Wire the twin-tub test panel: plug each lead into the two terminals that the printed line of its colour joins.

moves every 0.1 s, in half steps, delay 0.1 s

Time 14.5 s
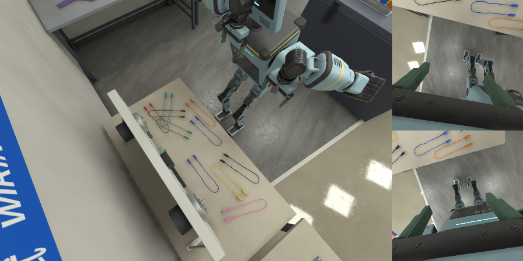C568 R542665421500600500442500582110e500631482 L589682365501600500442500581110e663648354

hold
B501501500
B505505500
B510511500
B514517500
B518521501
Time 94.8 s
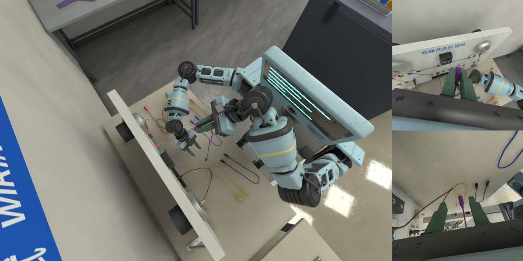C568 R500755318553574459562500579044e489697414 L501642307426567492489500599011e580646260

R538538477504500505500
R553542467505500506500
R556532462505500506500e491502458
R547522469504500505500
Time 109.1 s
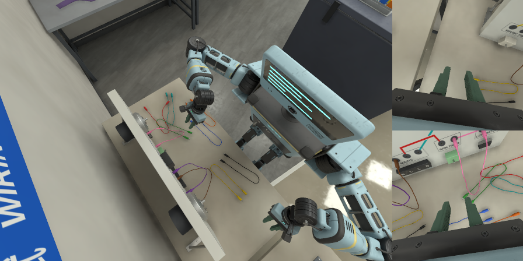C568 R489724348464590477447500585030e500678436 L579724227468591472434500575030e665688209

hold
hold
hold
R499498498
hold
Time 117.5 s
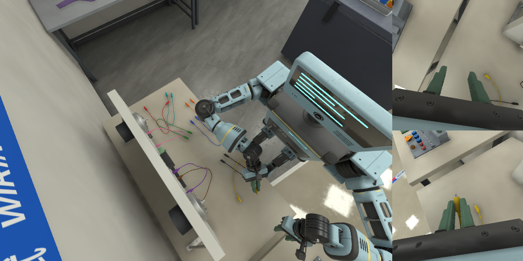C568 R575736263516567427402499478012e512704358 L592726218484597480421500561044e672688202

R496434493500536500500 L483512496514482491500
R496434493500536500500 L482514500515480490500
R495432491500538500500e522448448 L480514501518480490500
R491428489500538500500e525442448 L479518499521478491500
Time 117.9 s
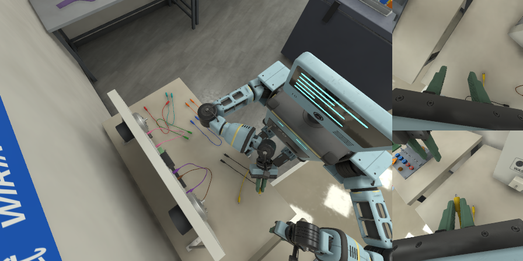C568 R574721262495567426400500506012e516697348 L588729217494599489413500550044e664689201

R487424487500536500500e527440454 L479518499521474491500
R483418483500532500500 L478520505522474492500
R481410477500526500500 L477518506523474494500
R478406474500516500500 L479522509525474493500
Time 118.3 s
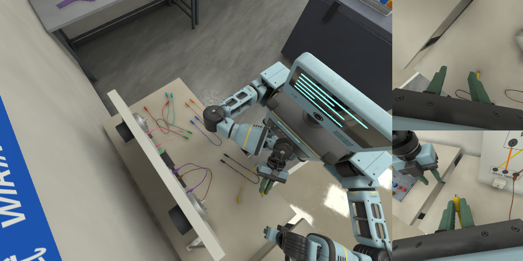C568 R571704259476567429405500533012e521684338 L584733218501600505406500533044e658691202

R477402469 L480522511523474494500
R473402468e516444497 L482522512525474495500
R472402466500500500500e517442499 L480522514524474498500
R471402467 L481522515526474500500
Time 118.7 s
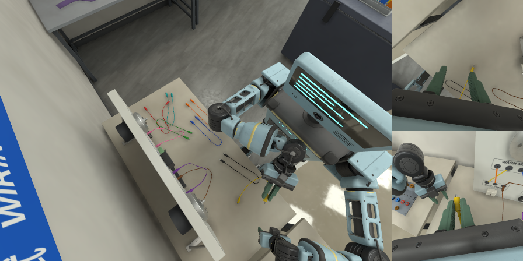C568 R566682252471567432408500540012e526672335 L579738220504597524401500513044e653695202

R472404469 L484524518526474500500
R478404477 L485522520524474501500
R485408484 L486524524525474503500
R494420492 L486524527525474505500
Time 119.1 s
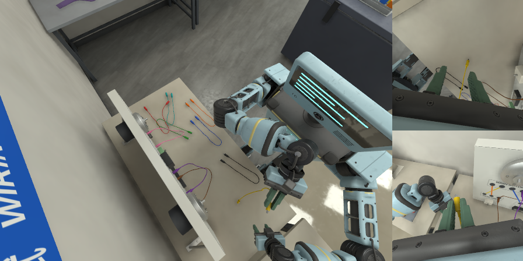C568 R560661246471567432408500539012e531660334 L575743224497591542400500493044e654700203

R500434497 L486524530525474505500e521520501
R500448500 L487526534525474505500
R498460501 L488528539524474507500
R498474501 L487528541518480506500
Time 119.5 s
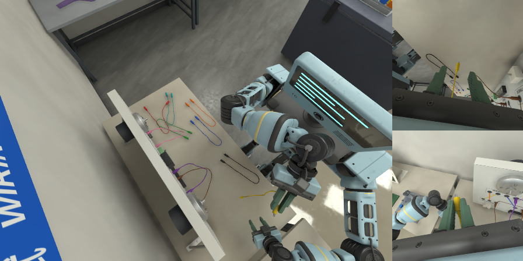C568 R559646245471567432408500539012e537652333 L572748231484581557404500473044e658705203

R500484500 L489528540509488505500
R500492500 L491522533505496503500
L492516522
L496508511500500500500
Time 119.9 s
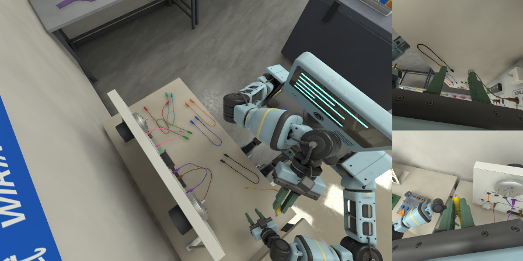C568 R559641245471567432408500540012e538650333 L570754239475574562407500463044e661710204

hold
hold
hold
hold
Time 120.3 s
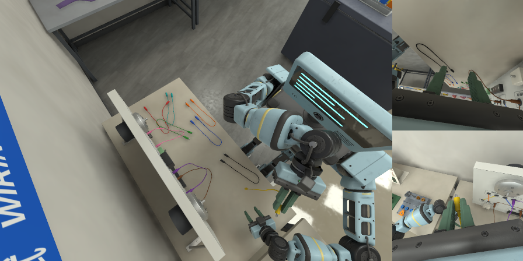C568 R559641245471567432408500540012e538650333 L570755241475574562407500463044e660711204

hold
hold
hold
hold
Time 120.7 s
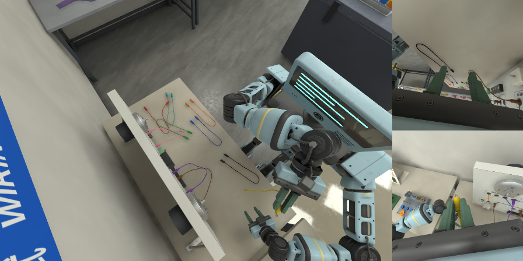C568 R559641245471567432408500540012e538650333 L570755240475574562407500463044e660711204

hold
hold
hold
hold
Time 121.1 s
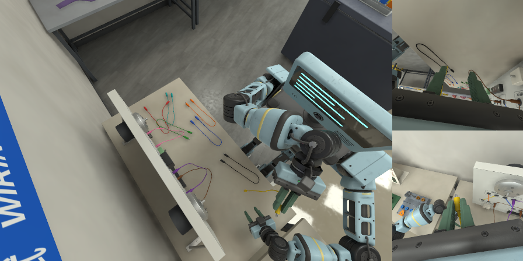C568 R559641245471567432408500540012e538650333 L570755240475574562407500463044e660711204

hold
hold
hold
hold
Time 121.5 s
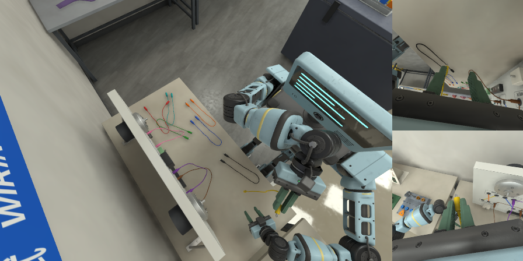C568 R559641245471567432408500540012e538650333 L570755240475574562407500463044e660711204

hold
hold
hold
hold
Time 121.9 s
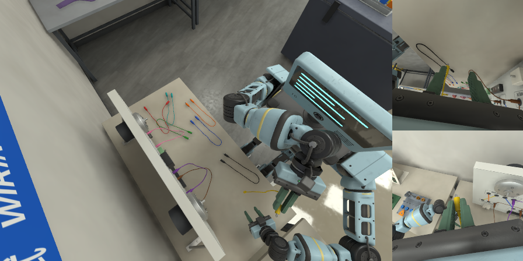C568 R559641245471567432408500540012e538650333 L570755240475574562407500463044e660711204

hold
hold
hold
hold
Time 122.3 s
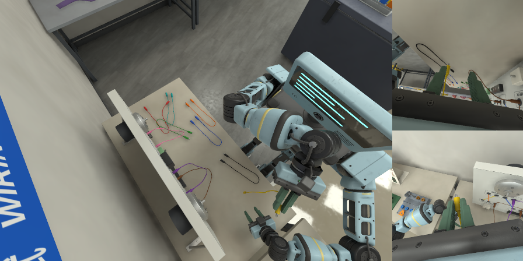C568 R559641245471567432408500540012e538650333 L570755240475574562407500463044e660711204

hold
hold
hold
hold
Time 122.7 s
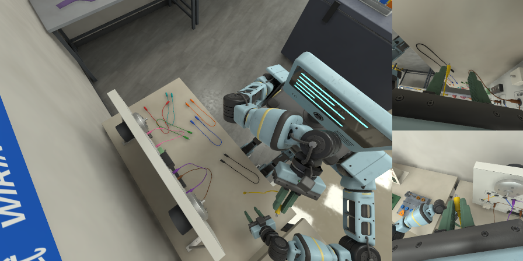C568 R559641245471567432408500540012e538650333 L570755240475574562407500463044e660711204

hold
hold
hold
hold
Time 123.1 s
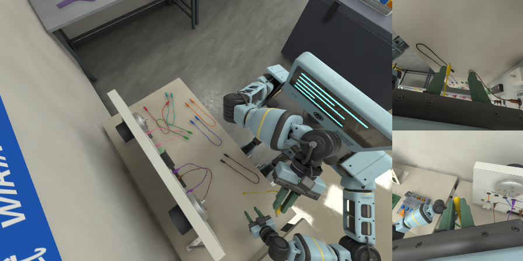C568 R559641245471567432408500540012e538650333 L570755240475574562407500463044e660711204

hold
hold
hold
hold
L497520528
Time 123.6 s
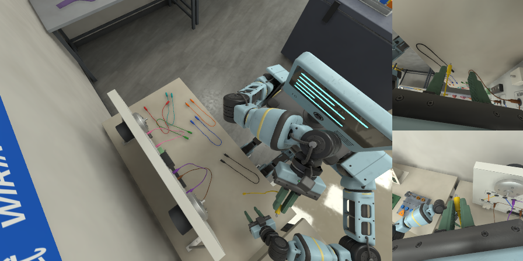C568 R559641245471567432408500540012e538650333 L570755240475574562407500463044e660711204

L494538556
L491542574
R500500500 L489532579
L489520569e477510506
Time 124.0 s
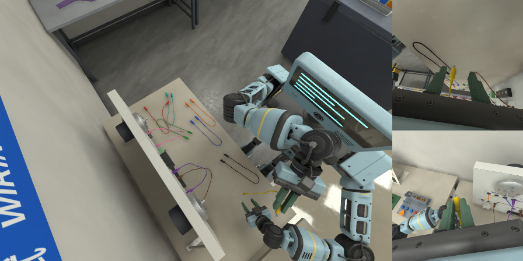C568 R559642245471567432408500540012e538650333 L568762253475574562407500463044e658714206

L490508544
L494502521
hold
hold
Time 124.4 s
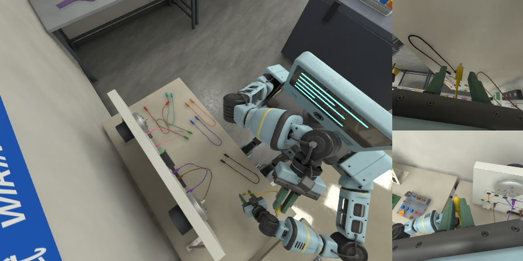C568 R559642245471567432408500540012e538650333 L566764262475574562407500463044e654716207

hold
hold
L500500500500500500460
L500500500500500500460
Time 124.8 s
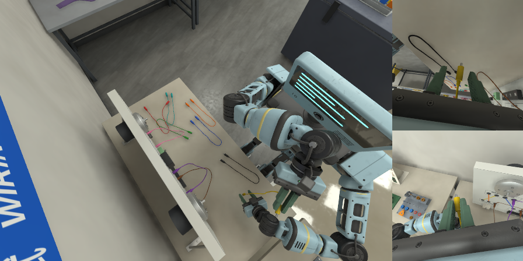C568 R559642245471567432408500540012e538650333 L567764261475574562407500463044e654716207

L500500500500500500460
L500500500500500500472
hold
hold
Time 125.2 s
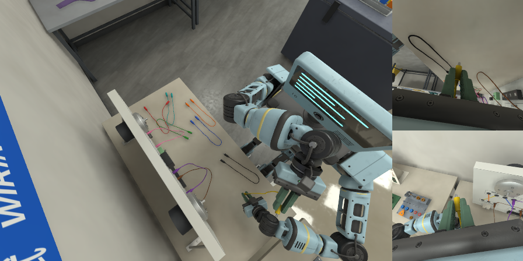C568 R559642245471567432408500540012e538650333 L567764261475574562407500463011e654716207

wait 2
R490522513 L505478493
R479548528e456528525 L511456488497502500500
R468566539 L523446487486512496500
R466574546 L533446486474524490500
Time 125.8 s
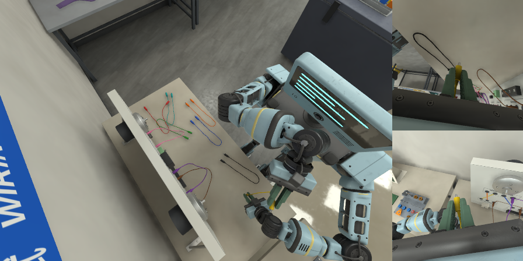C568 R556648249470566431408500540012e534653336 L568758260477576561406500465011e655714206

R466574546 L534450485466530489500
R467572542 L533460483461532490500
R469568538 L525468480460532492500
R471566537 L517474476459534495500
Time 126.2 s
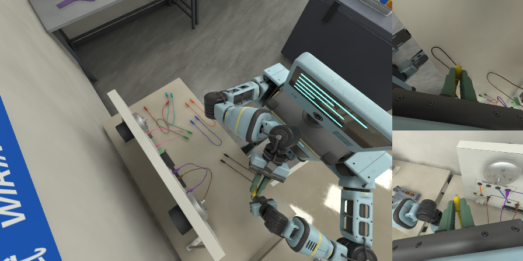C568 R549665259471566431408500539012e521665344 L575748256494591542401499486011e651704204

R468564537 L507478474460534499500e463458505
R467562532500502500500 L497482474460532502500e464460506
R466560531500508500500 L488486473458532503500
R466560531502514499500 L483492473460534505500
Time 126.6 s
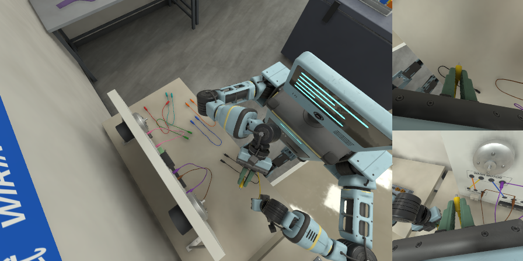C568 R542679266470566432409500541012e514676354 L576743250501599513401499512011e643695205

R464556529503516500500 L472496472461534509500
R463556528501516502500 L463498474462532513500
R462556526500518500500e487528534 L454502478463532515500
R462556523500520500500e490524529 L445504480464532516500
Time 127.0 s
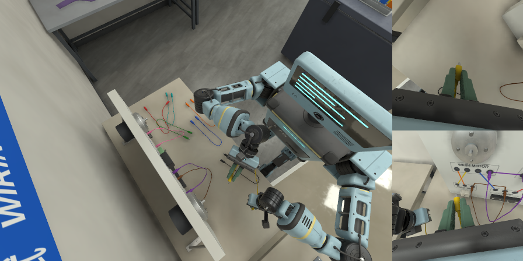C568 R534692273461567436414500552012e510684361 L569742244493598483407499537011e636691207

R461552522500520500500 L438508481466532518500
R458550519500522500500 L430510485465532521500e470494514
R453548515500522500500 L426514491467532522500e470500514
R450548512500522500500 L420514493469534525500e471508516
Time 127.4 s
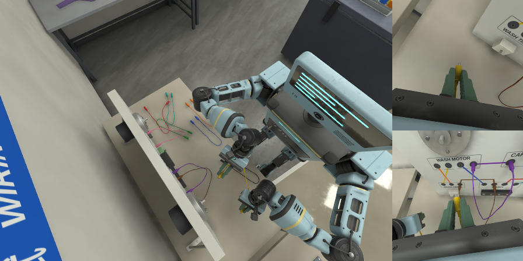C568 R525703277452567443424500565012e508690367 L555744241473588462419500559011e628690210

R447546507500524500500 L414520496472532526500e473518514
R444540502500524500500 L408520495476530527500e471520516
R440536490500520500500 L409522489481526524500e474522516
R437528479500514500500 L414520480487518519500e477520516
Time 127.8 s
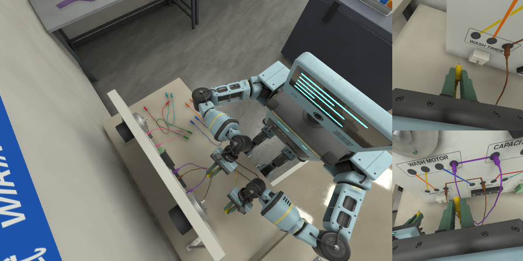C568 R513713279443567453436500577012e508695369 L536749240448572455435500576011e622692214

R446514475 L434512476
R461510478500502500500 L458510477500502503500
R481502487 L480502485
L495502494
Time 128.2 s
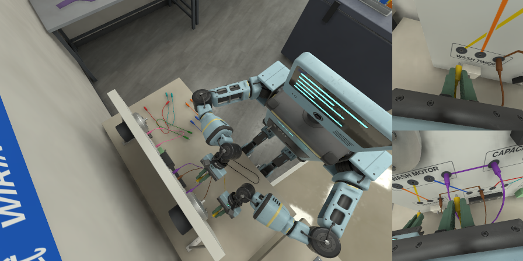C568 R502716274440567456440500580012e508697368 L523751235441567455440500580011e617695217

R500498500
hold
hold
L487502490
